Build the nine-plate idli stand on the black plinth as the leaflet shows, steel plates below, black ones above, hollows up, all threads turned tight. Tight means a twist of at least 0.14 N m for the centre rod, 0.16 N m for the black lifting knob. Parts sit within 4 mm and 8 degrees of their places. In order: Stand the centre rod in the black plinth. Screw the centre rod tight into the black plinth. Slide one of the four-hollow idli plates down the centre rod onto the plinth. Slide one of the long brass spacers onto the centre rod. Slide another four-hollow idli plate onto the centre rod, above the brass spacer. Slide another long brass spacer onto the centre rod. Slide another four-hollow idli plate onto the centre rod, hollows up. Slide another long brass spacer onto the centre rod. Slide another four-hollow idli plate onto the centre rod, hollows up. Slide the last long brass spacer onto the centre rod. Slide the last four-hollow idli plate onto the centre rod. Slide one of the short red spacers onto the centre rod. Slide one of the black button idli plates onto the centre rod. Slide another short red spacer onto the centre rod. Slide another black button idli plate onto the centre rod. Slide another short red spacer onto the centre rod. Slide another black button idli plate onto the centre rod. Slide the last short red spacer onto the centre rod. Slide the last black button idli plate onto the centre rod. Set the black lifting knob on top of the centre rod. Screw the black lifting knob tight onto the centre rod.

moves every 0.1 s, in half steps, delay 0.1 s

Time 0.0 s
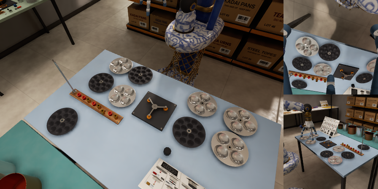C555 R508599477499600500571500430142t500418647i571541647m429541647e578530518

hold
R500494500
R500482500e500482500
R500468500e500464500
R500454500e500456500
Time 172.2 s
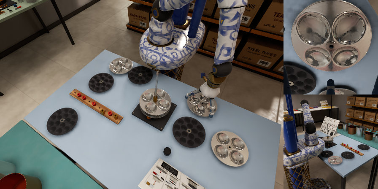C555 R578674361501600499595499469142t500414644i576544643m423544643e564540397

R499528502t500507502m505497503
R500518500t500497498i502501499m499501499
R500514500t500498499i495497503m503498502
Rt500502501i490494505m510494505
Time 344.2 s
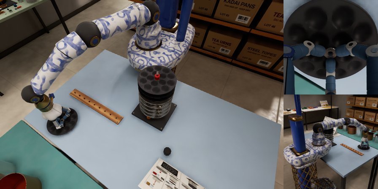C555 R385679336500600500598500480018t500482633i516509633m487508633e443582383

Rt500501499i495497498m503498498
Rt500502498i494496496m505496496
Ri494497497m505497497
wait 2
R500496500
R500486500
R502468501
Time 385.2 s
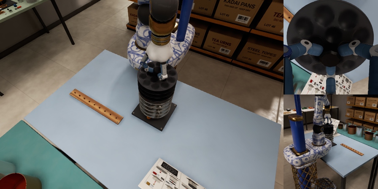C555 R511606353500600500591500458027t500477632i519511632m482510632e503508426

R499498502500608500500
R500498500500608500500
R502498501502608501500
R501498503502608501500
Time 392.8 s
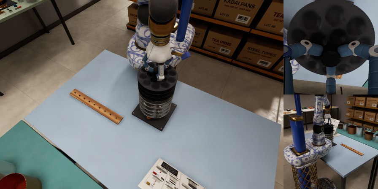C555 R510607353500600500418500443027t500477632i518511632m482511633e503508426

R504498499500558500500
R504498499499558502500
R504498499499558502500
R504498499499558502500
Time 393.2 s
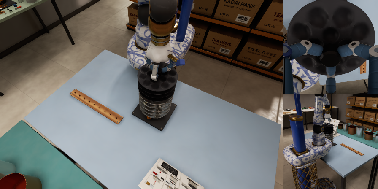C555 R510607353500600500401500488027t500477632i518511632m482511633e503508426

R504498499500558500500
R504498499500558500500
R503500499500558500500
R503500499499558502500
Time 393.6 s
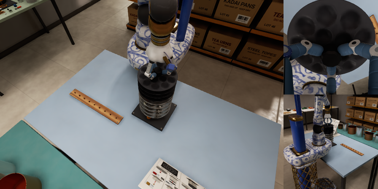C555 R511607353500600500403500525027t500478632i520510632m483512632e503508426

R504500501499558502500
R504500501500558500500i487498494m508488493
R504500501500556500500
R504500499500542500500t500505498i485501494m506486493
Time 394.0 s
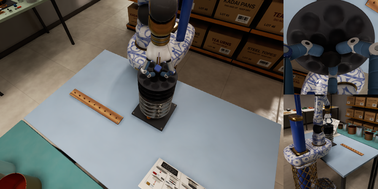C555 R510607353500600500423500563027t500478631i521506631m484514632e503508426

R504500499500528500500
R504500499500522500500i485503494m506485493
R504500501500522500500
R502500501500492500500
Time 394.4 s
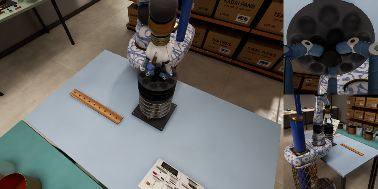C555 R510607353500600500439500579027t500479632i521506632m484514632e503508426

Ri484504494m506484493
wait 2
Ri485504494m507485492
Rt500502499i494500498m505494497
R502498501t500500499i500499500m501500500
R502494501t500499500i502499500m499501500
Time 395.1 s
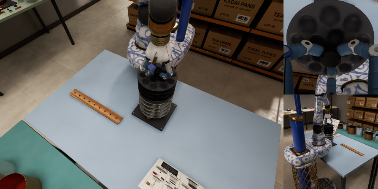C555 R510607353500600500433500575027t500478632i520508632m482513633e503508426

R502488501t500498500i502500500
R502476501t500498500i502501500m498500500
R500464500t500497499i502501499m497501499
R500452500500498500500t500492500i506506499m491503499
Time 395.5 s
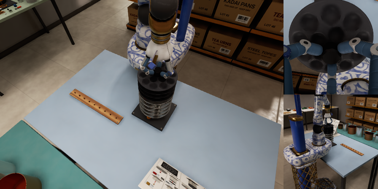C555 R511604353500600500434500575032t500476632i523508633m480514633e504508427

R498440499500494500500t500490505i510509506m488505506
R496430499500490500500t500486513i512510513m486506513
R496424501500488500500t500485513i514510513m485508513
R496424501502486501500t500487508i511508508m488506507
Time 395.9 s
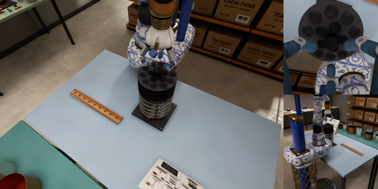C555 R510592353500600499431501572056t500464638i532517639m468519639e504508432

R497426501502486501500
R498438499502488501500
R498458499500492500500
R498476499t500498500
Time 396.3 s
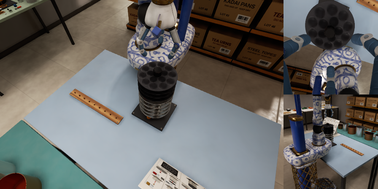C555 R510575353500600499424500564082t500452646i543524647m457525646e504507435

R498490499
hold
hold
hold
